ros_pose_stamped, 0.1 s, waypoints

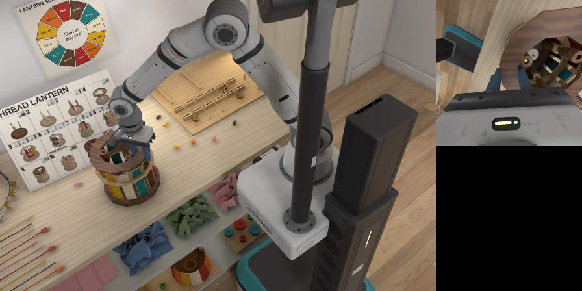R 372 408 172, 0 0 -100, 81 59 0, 33. Base. Camera -519 619 1092, 61 -33 -72, -56 -83 -9
pose: {position: {x: 0.3715, y: 0.4084, z: 0.1720}, orientation: {x: 0.455, y: 0.890, z: -0.001, w: 0.001}}
gripper: {position: 0.0331}
base: {forward: 0.0000, left: 0.0000, turn_left: 0.000}

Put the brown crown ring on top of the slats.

pose: {position: {x: 0.3717, y: 0.4086, z: 0.1544}, orientation: {x: 0.455, y: 0.891, z: -0.001, w: 0.000}}
gripper: {position: 0.0000}
base: {forward: 0.0000, left: 0.0000, turn_left: -0.001}
